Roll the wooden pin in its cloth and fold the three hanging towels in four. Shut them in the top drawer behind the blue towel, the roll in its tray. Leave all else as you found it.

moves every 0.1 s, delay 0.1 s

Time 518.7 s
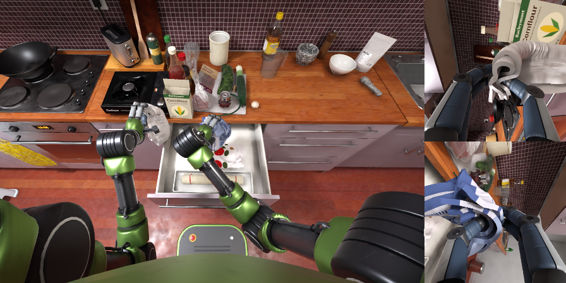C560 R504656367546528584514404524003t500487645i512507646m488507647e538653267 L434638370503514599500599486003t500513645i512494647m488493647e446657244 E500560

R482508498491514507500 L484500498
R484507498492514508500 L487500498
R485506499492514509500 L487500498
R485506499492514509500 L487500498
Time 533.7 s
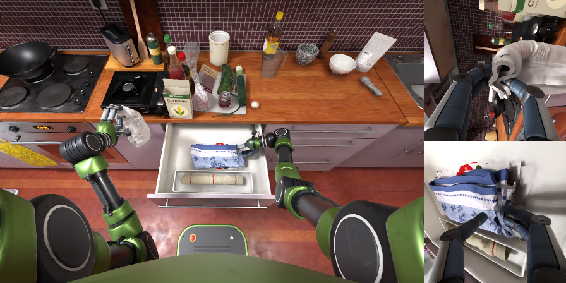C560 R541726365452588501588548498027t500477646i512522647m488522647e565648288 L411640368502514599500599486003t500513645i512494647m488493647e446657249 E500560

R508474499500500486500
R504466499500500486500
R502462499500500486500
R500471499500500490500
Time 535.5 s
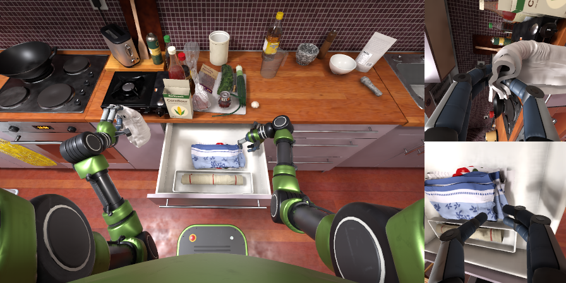C560 R545711365474597501597526498027t500478646i512521647m488521647e561652279 L411640368502514599500599486003t500513645i512494647m488493647e446657249 E500560

R505492493501495489500 L512501498
R506490491501493486500 L516501498500501500500
R507488489501491483500 L519501498
R507488488501491482500 L519501498
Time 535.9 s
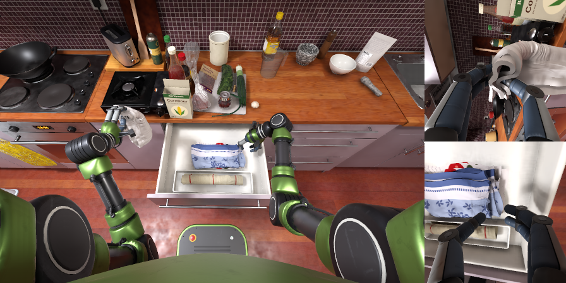C560 R547709362487599501599513504032t500475646i512524647m488524647e560652278 L416641368503514599500599486003t500513645i512494647m488493647e446657247 E500560

R507488488501491482500 L519501498
R507489487502491483500 L520502497
R506490485503490483500 L522502497499500500500
R506491483503488484500 L523502497
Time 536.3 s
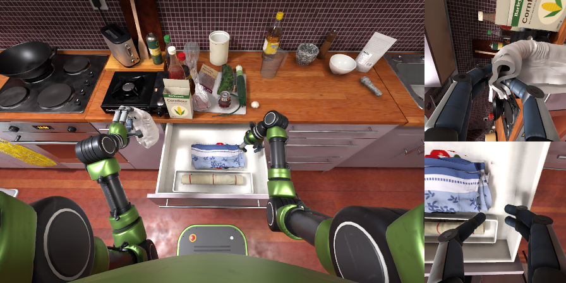C560 R550705359507600502599493515032t500475646i512524647m488524647e558653275 L422641368503514599500599486003t500513645i512494647m488493647e447657244 E500560

R505492482504487485500 L525502498500499500500
R504493480505487487500 L526503498500498500500
R504494479506487487500 L527503498500498500500
R504495478506486487500 L527503497499498500500
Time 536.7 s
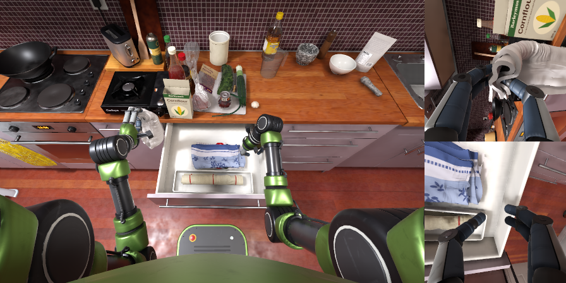C560 R552703353523597509593475528032t500475646i512524647m488524647e556655268 L431642367501515599500599485003t500513645i512494647m488493647e448656240 E500560

R503495478506486487500 L528503497499498500500
R503496478505486487500 L528503497500498500500
R502496478505486487500 L527503498500498500500
R502496477506486487500 L527503498500498500500
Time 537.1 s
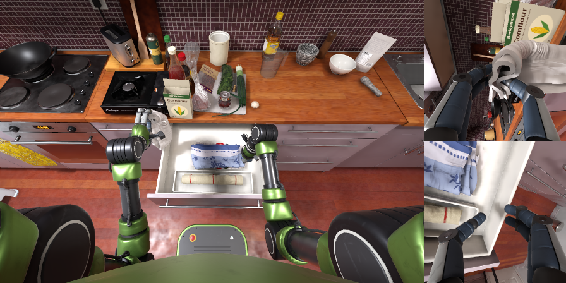C560 R553701346535591520582459540032t500475646i512524647m488524647e555656258 L440644367499515599500599485003t500513645i512494647m488493647e446656237 E500560

R501496476506486487500 L528503498499498500500
R501497475506486488500 L530504497499497500500
R500497473507485490500 L533504497499495500500
R499497471508484492500 L536505497499494500500
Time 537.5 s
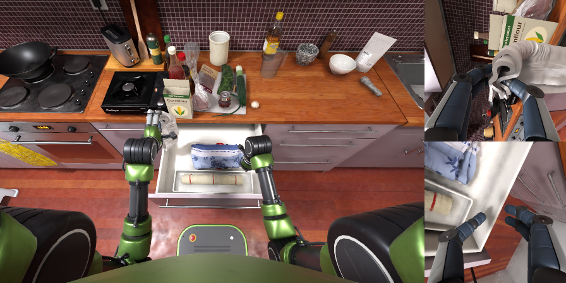C560 R553700339544584533567445549032t500475646i512524647m488524647e556657247 L449645366495516599501599484003t500513645i512494647m488493647e444656236 E500560

R498497468508483494500 L538506497499493500500
R497498467507482494500 L539506497499492500500
R497498467507482494500 L539506498499492499500
R496498467507482494500 L539506498499492499500
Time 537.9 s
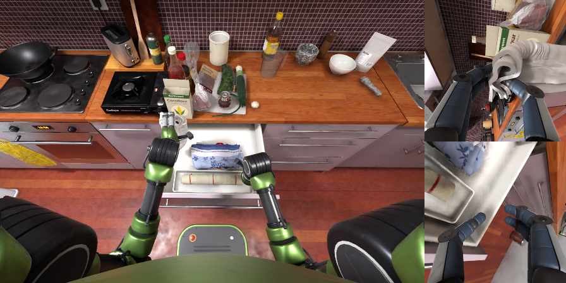C560 R552699329542577549552436556032t500475646i512524647m488524647e560655231 L462647366487517598502598483003t500513645i512494647m488493647e441656240 E500560

R496498468508483494500 L539506498499492499500
R495499468508483494500 L539506498499492500500
R494499468507483495500 L539507498498491500500
R493499467506483496500 L540508498498490499500
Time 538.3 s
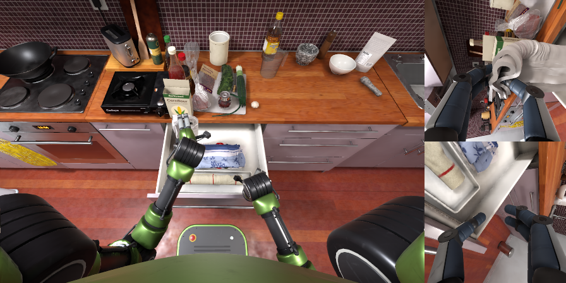C560 R550699319536569563535427559032t500475646i512524647m488524647e569650216 L475650365477518596504598482003t500513645i512494647m488493647e443657248 E500560

R491500466505483497500 L542509498497487498500
R489501464503484498500 L544510498496484498500
R487502463502484499500 L545510498496482498500
R486502464501484500500 L546510499496482498500
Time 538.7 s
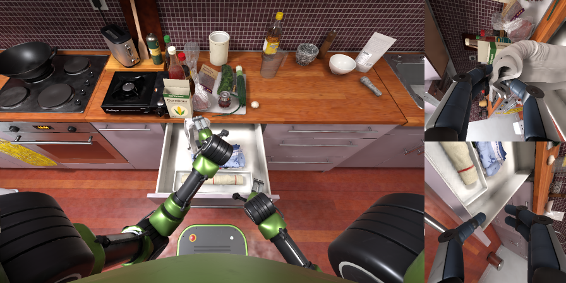C560 R546699306523564573519423561032t500475646i512524647m488524647e586641206 L491654365460523589509597479003t500513645i512494647m488493647e455656261 E500560

R485502464501485500500 L546510499496481497500
R485503465501485500500 L545510499495481497500i500523487
R485504469500487500500 L542509499495481496500
R486505475500489500500 L537507499494482494500
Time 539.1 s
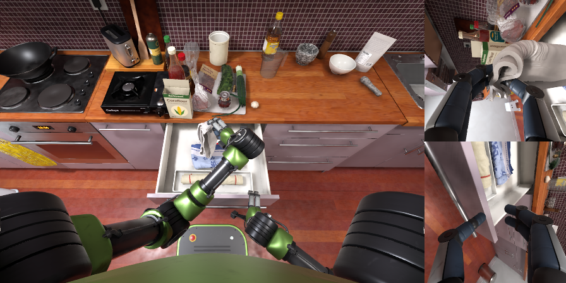C560 R541699296512563577510422562032t500475646i512524647m488524647e601635211 L504657364445527579516596478002t500513645i512494647m488493647e467652270 E500560

R487504481500493500500 L531505499493483492500
R489504485500496500500 L526503499493484490500
R490504487499498500500 L523502500492485490500
R490505488499498500500 L522501500492485489500
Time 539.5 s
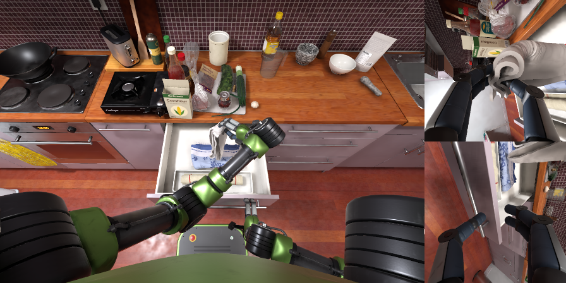C560 R537701289505563578505422563032t500475646i512524647m488524647e612634225 L514659363433538564529593475002t500514646i512495646m488493647e480645279 E500560

R491505489499498500500 L522500500492485489500
R491505490499498500500 L523501500493485489500
R490505490 L523501500493485489500
R490505490499498500500 L523501500493485489500
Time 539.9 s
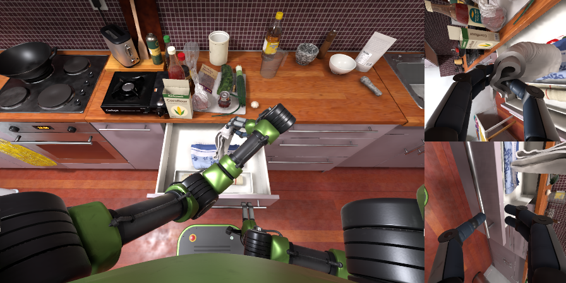C560 R534703286504564577503423564032t500475646i512524647m488524647e614634234 L522660363428551547544586474002t500514646i512495646m488493647e488638287 E500560

R490505491 L521500500493485488500
R492506492 L519500500493486487500
R493505494500499500500 L515499500494489485500
R495503496 L510499500495491483500
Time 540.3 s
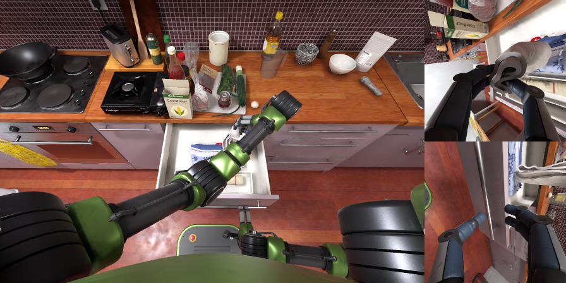C560 R531705283503564576502423564032t500475646i512524647m488524647e613636241 L529661363429564530559577476002t500514646i512495646m488494647e494630293 E500560

L507498499496493482500
R497501498 L505498499496493481500
R497502498 L504498499496494481500
L504498500496494481500
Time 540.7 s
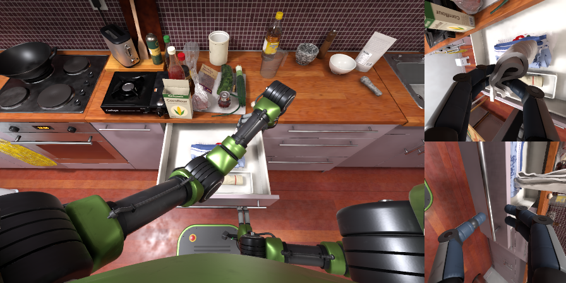C560 R530706283502564577502423564032t500475646i512524647m488524647e613637244 L533661363442579521575562478002t500514646i512496646m488494646e492629296 E500560

R498502498 L505498500496494481500
R498502498 L505498500496493481500
R498502498 L505498499496493481500
R498502498 L504498499496493481500
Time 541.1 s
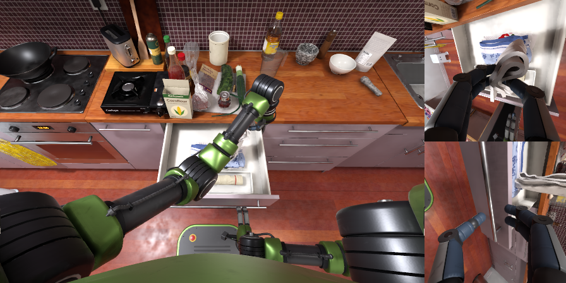C560 R530707283502564577502423564032t500475646i512524647m488524647e612637244 L535661363459590513588543481002t500514646i512496645m488494646e488631298 E500560

L504498499497494481500
R498502499 L504499500497494481500
R498502499 L504499499496494481500
R498502499 L504499500496493481500
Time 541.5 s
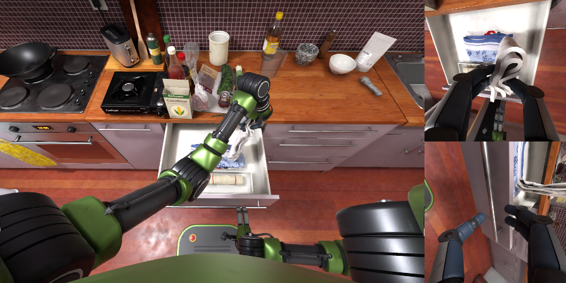C560 R529707282502564577502423564032t500475646i512524647m488524647e612638245 L537661363479598507597522486001t500514646i512496645m488494646e483634298 E500560

R498502498 L504499499496493481500
R498502498 L504499499497493482500
L503499499497495484500
R498501499 L502499499498496487500
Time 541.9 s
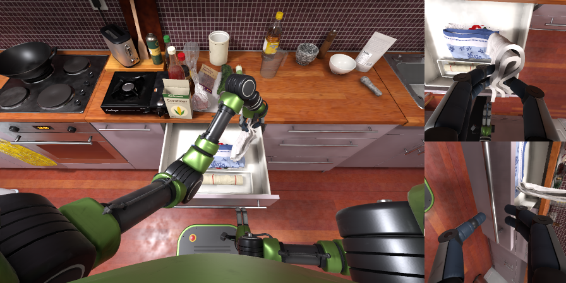C560 R529708282502564577502423564032t500475646i512524647m488524647e611638245 L540661363502600501600498494001t500514646i512496645m488495646e476638297 E500560

hold
L500499499499498496500
hold
hold
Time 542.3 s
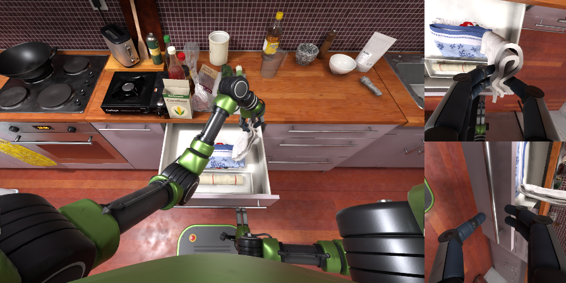C560 R529708282502564577502423564032t500475646i512524647m488524647e611638245 L541661363508600499600492497001t500514646i512496645m488495646e475639296 E500560

hold
hold
hold
R498500498 L497500499
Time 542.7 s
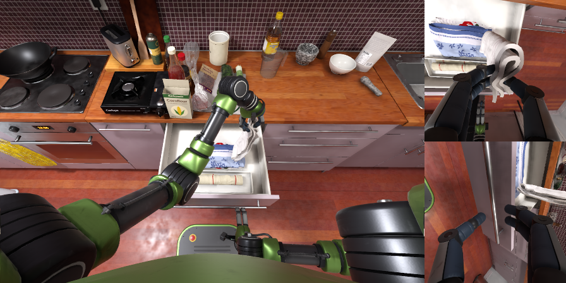C560 R529708282502564576502423564032t500475646i512524647m488524647e611638245 L541661363508600499600491497001t500514646i512496645m488495646e474639296 E500560

hold
L497500499
R498499499
hold
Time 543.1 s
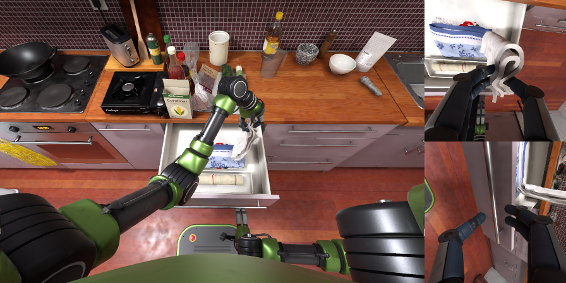C560 R529709282502564577502423564032t500475646i512524647m488524647e611638246 L540661363508600499600492497001t500514646i512496645m488495646e474639296 E500560

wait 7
L500495499
L502491499501500500500
L506486500501499501500
L510485500
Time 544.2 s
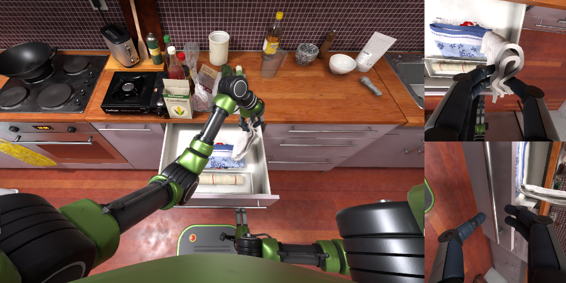C560 R528708282502564576502423564032t500475646i512524647m488524647e611638246 L540660363508600499600492497001t500514646i512496645m488495646e475639296 E500560

L514488500
L517493499
L517496499
L514499498
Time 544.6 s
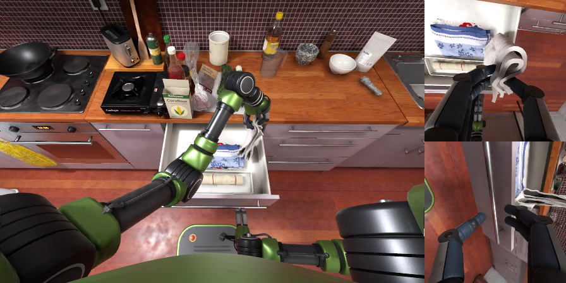C560 R528708282502564577502423564032t500475646i512524647m488524647e611638246 L545657363507600500600493498001t500514646i512496645m488495646e478637298 E500560

L508499498
hold
hold
hold
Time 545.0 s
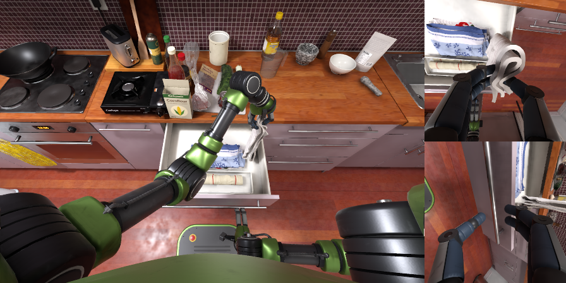C560 R528708282502564576502423564032t500475646i512524647m488524647e611638246 L549657363507600500600493498001t500514646i512496645m488495646e480635299 E500560

hold
hold
hold
hold
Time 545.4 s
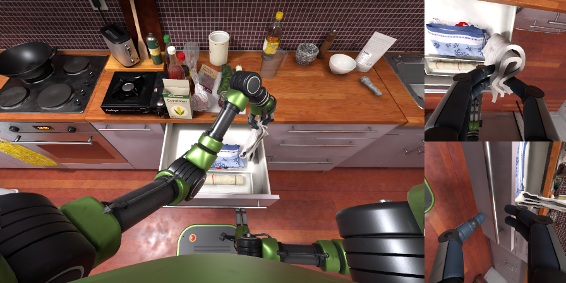C560 R528708282502564576502423564032t500475646i512524647m488524647e611638246 L549656363507600500600493498001t500514646i512496645m488495646e480635299 E500560

hold
hold
hold
hold
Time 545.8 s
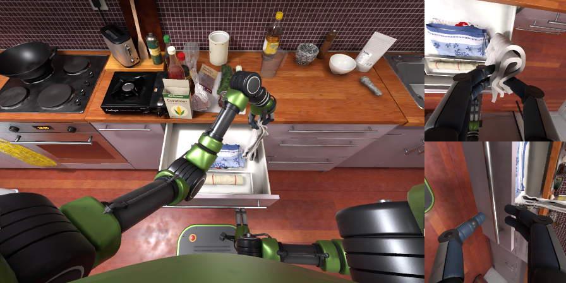C560 R528708282502564576502423564032t500475646i512524647m488524647e611638246 L549656363507600500600493498001t500514646i512496645m488495646e480635299 E500560

hold
hold
hold
hold
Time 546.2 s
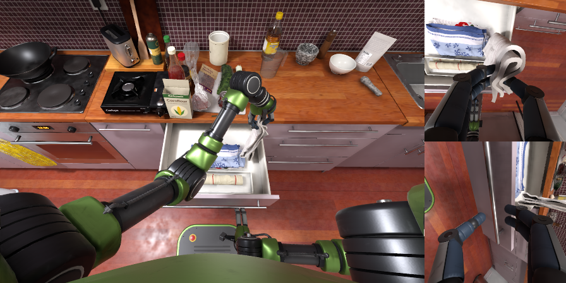C560 R528708282502564576502423564032t500475646i512524647m488524647e611638246 L549657363507600500600493498001t500514646i512496645m488495646e480635299 E500560

L499502499500500501500
L498507498500500503500
L498513497500500505500
L497517496500500507500
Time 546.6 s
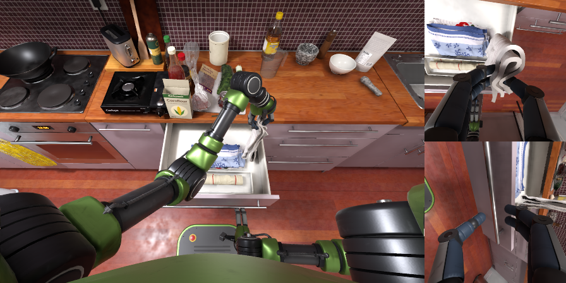C560 R528708282502564576502423564032t500475646i512524647m488524647e611638246 L549657363506600500600494497001t500514646i512496645m488495646e480635299 E500560

L495519496501500507500
L492519496501500507500
L486517496500500503500
L481515496500500500500
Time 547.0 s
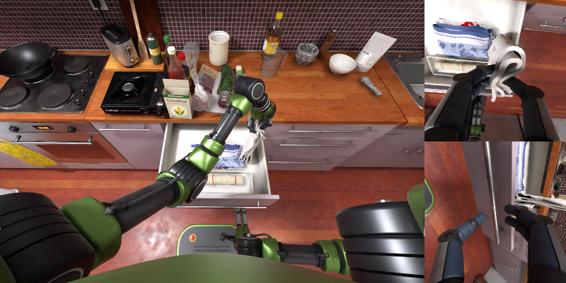C560 R528708282502564576502423564032t500475646i512524647m488524647e611638246 L547664362498600500600502497001t500514646i512496645m488494646e481636297 E500560

L477513497500500497500
L476511498500499496500
L475510499500499496500
L475510499500500495500
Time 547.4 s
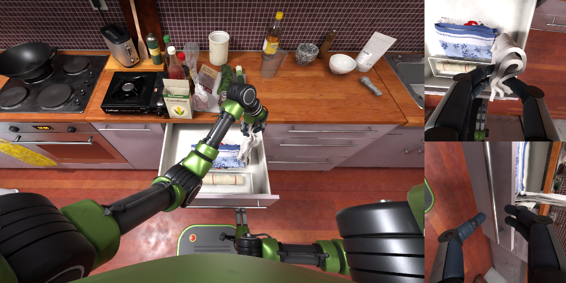C560 R528708282502564576502423564032t500475646i512524647m488524647e611638246 L541669361499600500600501497001t500514646i512496645m488494646e476640294 E500560

L475512499500500495500
L474513499500500495500
L474514499500500495500
L474515499500500495500
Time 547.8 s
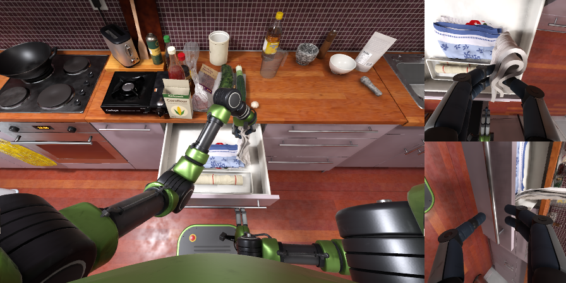C560 R528708282502564576502423564032t500475646i512524647m488524647e611638246 L533673361504600500600496497001t500514646i512496645m488495646e470644291 E500560

L475515499500500495500
L475515499500500495500
L475517499500500495500
L475518500500500495500
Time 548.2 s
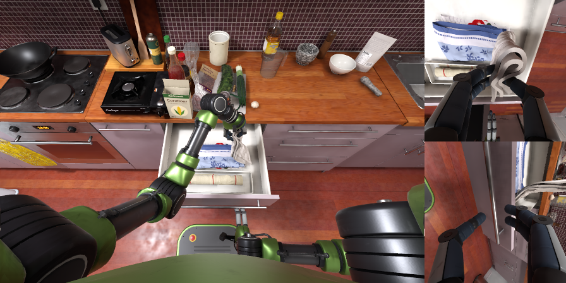C560 R528708282502564576502423564032t500475646i512524647m488524647e611638246 L525678361510599500599490497001t500514646i512496645m488495646e464647287 E500560

L475519500500499495500
L475519500500499495500
L475520499499500495500
L475520499500500495500
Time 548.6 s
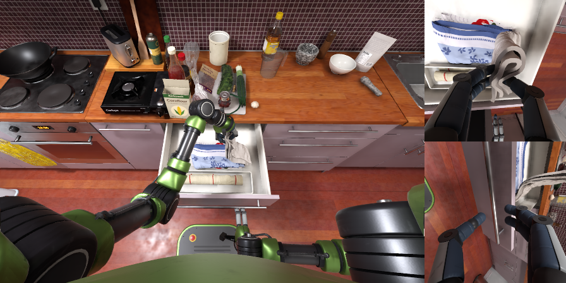C560 R528708282502564576502423564032t500475646i512524647m488524647e611638246 L517685362516599500599484497001t500514646i512496645m488495646e458650284 E500560

L475521499500500495500
L476520500500500495500
L479517500500500496500
L484513499500500497500
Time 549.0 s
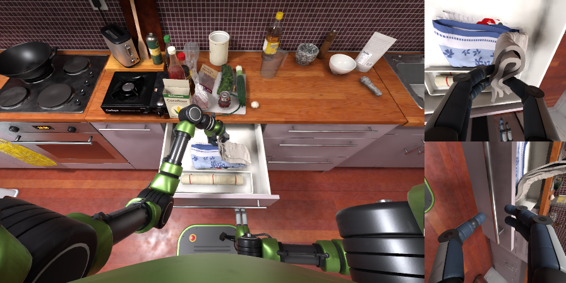C560 R528708282502564576502423564032t500475646i512524647m488524647e611638246 L509692362521598500598479497001t500514646i512496645m488495646e454651281 E500560

L491508499
L495503499
hold
hold
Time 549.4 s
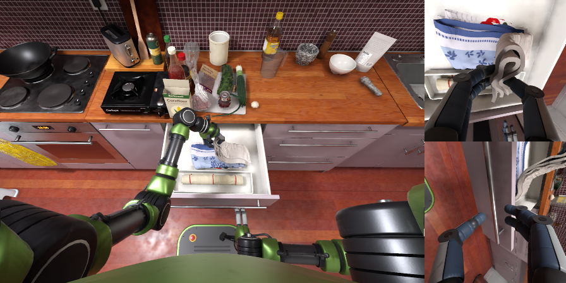C560 R529708282502564576502423564032t500475646i512524647m488524647e611638246 L505695362524597500597476497001t500514646i512496645m488495646e452652279 E500560

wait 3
L499500499500500499500
hold
L497502499500500498500
L494505499500500497500
L489511499500500496500
